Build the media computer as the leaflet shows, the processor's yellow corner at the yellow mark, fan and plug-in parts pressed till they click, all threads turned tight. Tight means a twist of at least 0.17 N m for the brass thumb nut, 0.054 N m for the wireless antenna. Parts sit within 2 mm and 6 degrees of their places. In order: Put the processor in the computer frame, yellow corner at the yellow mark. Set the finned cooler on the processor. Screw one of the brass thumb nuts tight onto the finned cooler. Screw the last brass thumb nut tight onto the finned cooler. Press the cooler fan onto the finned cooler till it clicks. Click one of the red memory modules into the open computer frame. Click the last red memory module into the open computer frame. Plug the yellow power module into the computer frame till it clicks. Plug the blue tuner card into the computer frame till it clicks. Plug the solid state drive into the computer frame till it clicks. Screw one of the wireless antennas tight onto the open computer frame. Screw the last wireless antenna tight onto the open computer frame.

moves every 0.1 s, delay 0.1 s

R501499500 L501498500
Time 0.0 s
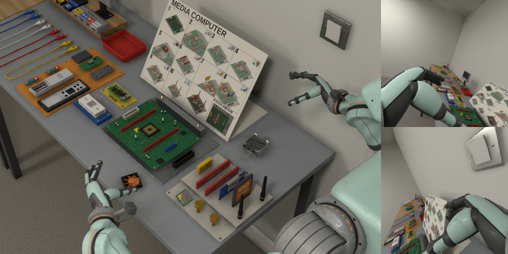C546 R570754533408534518515489598080t513490603i518589604m503590605e656790473 L460751454543534583583522448080t513510603i518411604m503411605e511773363

B500503498
B499511492
B499522484
R498497496 B499533476
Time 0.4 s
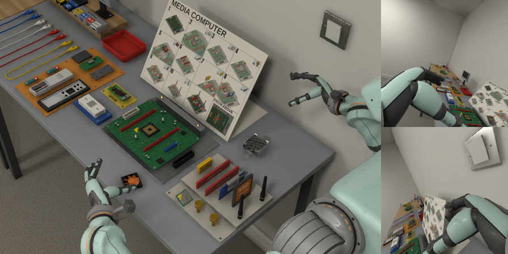C546 R571754532408534519517489598080t513490603i518589604m503590605e655790471 L460750456545535583582522447080t513510603i518411604m503411605e509773363

L496501494 B498542469
B498551463
B499557458
R500499499 B499561455
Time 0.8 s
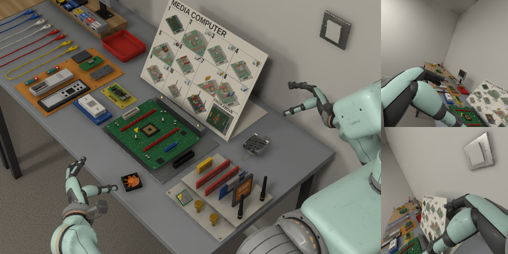C546 R566754521411534529526489596080t513490603i518589604m503590605e645790454 L448750456553534578576522439080t513510603i518411604m503411605e491773360

B499564453
B499565452
B498564453
B498561455
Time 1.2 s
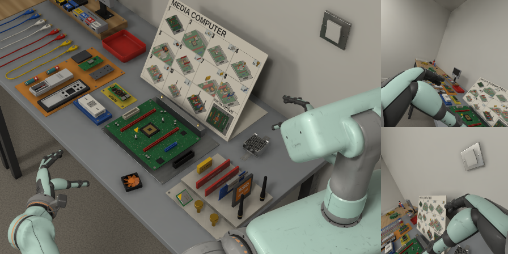C546 R560754510415534540538489592080t513490603i518589604m503590605e628790431 L435751461562534570567522430080t513510603i518411604m503411605e462773360

B499556459
B499550464
B498541470
B499531477
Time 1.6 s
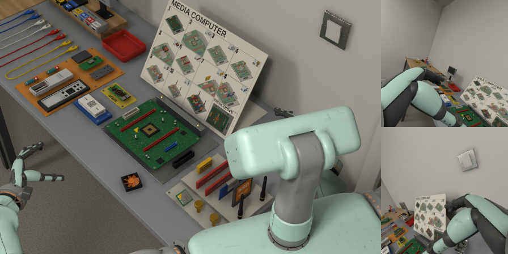C546 R552753499421535550550488586080t513490603i518589604m503590605e610790412 L421751466571534562558522422080t513510603i518411604m503411605e436773363

B499521484
B499511492
B500504496
B500504492
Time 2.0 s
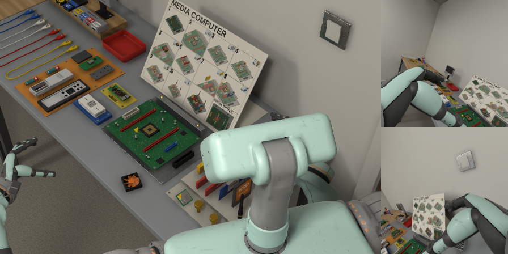C546 R549754495424535555554488583080t513490603i518589604m503590605e603790405 L416751469574534558554522419080t513510603i518411604m503411605e425773365

B500510484
B501515476
B501520469
B501525462
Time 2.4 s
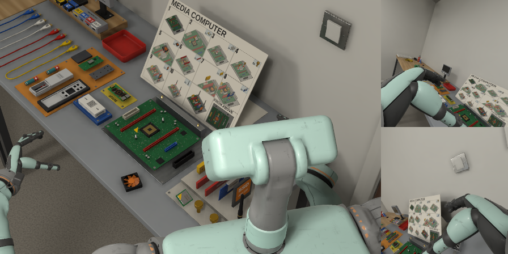C546 R552754493427534559559489580080t513490603i518589604m503590605e599790401 L418750475577534554549522416080t513510603i518411604m503411605e421773369

B501530455
B502533448
B503537442
B503540437
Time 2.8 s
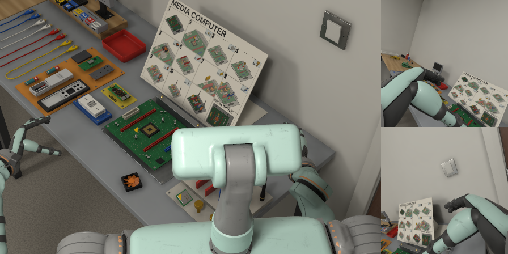C546 R555754487436534569570489571080t513490603i518589604m503590605e589790390 L420750488584534542536522409080t513510603i518411604m503411605e408773382

B503543433
B503546429
B504548425
B504550422
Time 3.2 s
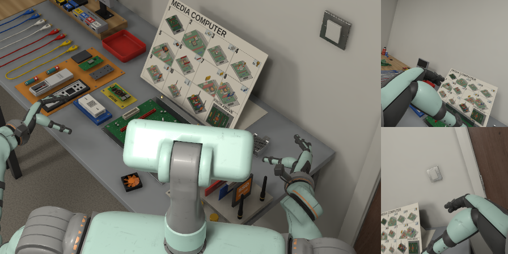C546 R558754477452534581583489554080t513490603i518589604m503590605e572790376 L426751507591534523516522404080t513510603i518411604m503411605e393773405

B504551420
B504552418
B505552418
B505552418
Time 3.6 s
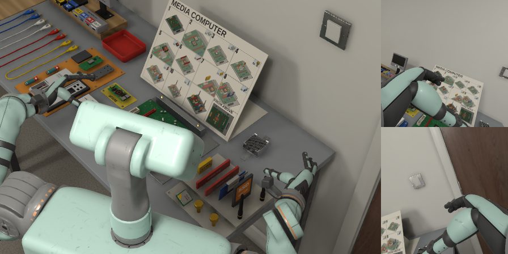C546 R559754466473534590594489532080t513490603i518589604m503590605e548790364 L439751527594534500492522403080t513510603i518411604m503411605e382773436

B504552419
B504551421
B504550423
B504547426
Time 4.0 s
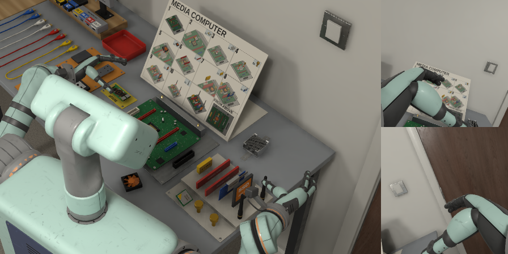C546 R557754456494534594599488511080t513490603i518589604m503590605e521790358 L453751542592534480471522407080t513510603i518411604m503411605e378773469

B503545430
B503542434
B503539439
B502535445
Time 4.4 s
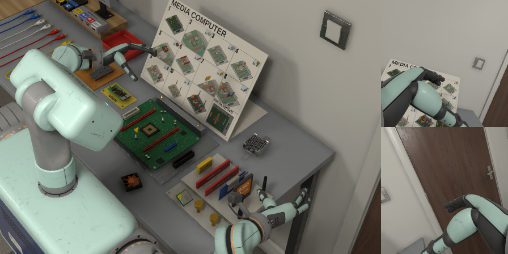C546 R554754446514534593599488489080t513490603i518589604m503590605e497790359 L471751553585534460451522415080t513510603i518411604m503411605e382773498

B502532451
B502528457
B501523463
B500518471
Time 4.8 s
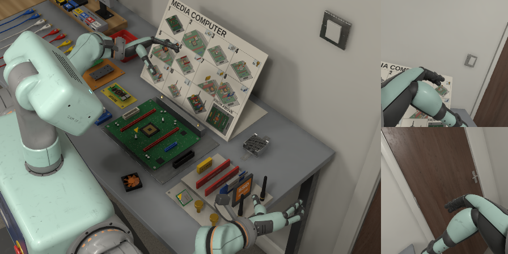C546 R550754440528534589596488474080t513490603i518589604m503590605e481790362 L485751558578534447439522424080t513510603i518411604m503411605e388773518

B500514479
B500509486
hold
hold
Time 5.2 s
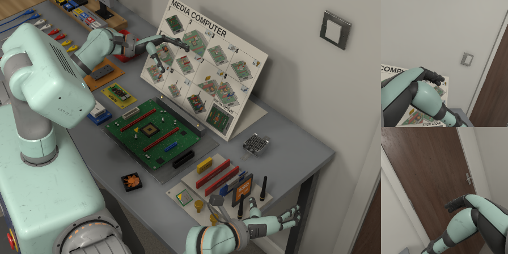C546 R548754437535535587594488467080t513490603i518589604m503590605e474790364 L492751560574534442434522429080t513510603i518411604m503411605e392773527

hold
hold
hold
hold
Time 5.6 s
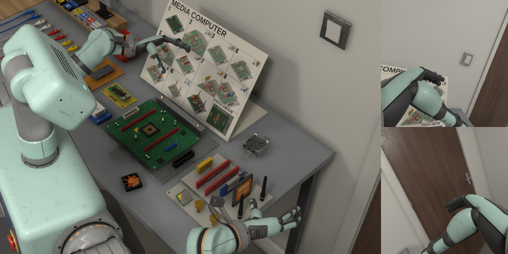C546 R549754437535534587594489467080t513490603i518589604m503590605e473790365 L492751559574534442434522429080t513510603i518411604m503411605e392773527

hold
hold
hold
R500500498e505500494 L500499498e496498503
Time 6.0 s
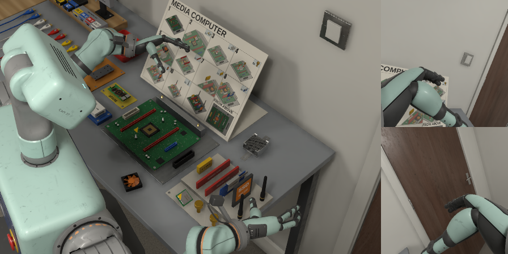C546 R548754437535535587594489467080t513490603i518589604m503590605e473790365 L492751560574534442434522428080t513510603i518411604m503411605e392773527

R500505499e510503488 L500504499e486493509
R500511499e508510492 L500510499e480492514
R499514499e504516498 L499514499e482497514
R499515499e502518501 L499515499e486500511
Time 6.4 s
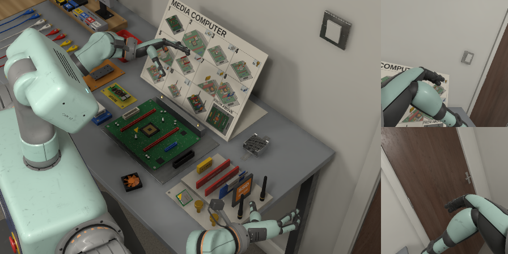C546 R548758437535535587594489467080t513490603i518589604m503590605e476792361 L492755560574534442434522428080t513510603i518411604m503411605e387771530

R500512499e501516502 L500511499e489500509
R500506498e501511502 L500506498e492498507
Re501504501 L499500498e494495505
hold
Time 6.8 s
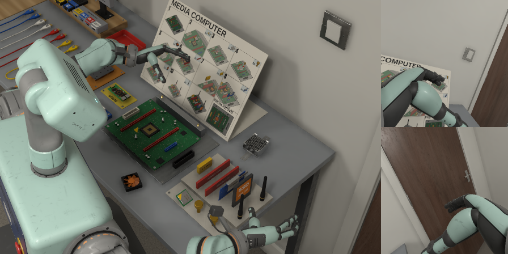C546 R549763437535535587594489467080t513490603i518589604m503590605e476799362 L492760560574534442434522428080t513510603i518411604m503411605e382771534

hold
hold
hold
hold
R499499499 Li499500500m500508500
